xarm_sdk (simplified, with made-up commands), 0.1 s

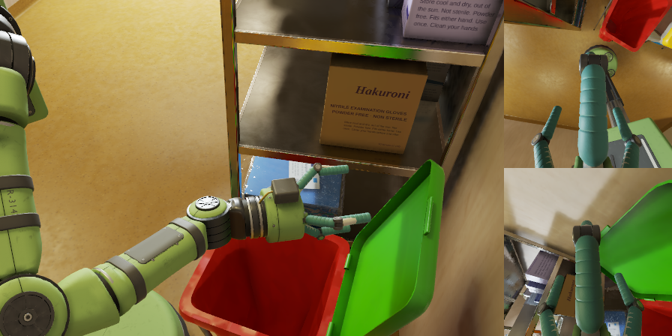R 469 -493 1109, 91 -41 -1, -35 -79 -50, 102. L 412 -10 1306, 0 0 -100, 0 -100 0, 102. Camera 85 -790 1638, 39 60 -70, 84 -55 -1
right.set_servo_cartesian([469.4, -493.1, 1108.8, -90.6, -60.0, -113.4])
right.set_gripper_position(850)
left.set_servo_cartesian([412.4, -9.6, 1306.5, 180.0, 0.0, 0.1])
left.set_gripper_position(850)

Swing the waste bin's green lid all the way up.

right.set_servo_cartesian([465.3, -491.0, 1108.6, -90.0, -60.0, -114.1])
left.set_servo_cartesian([413.4, -9.9, 1306.1, 180.0, 0.0, 0.1])
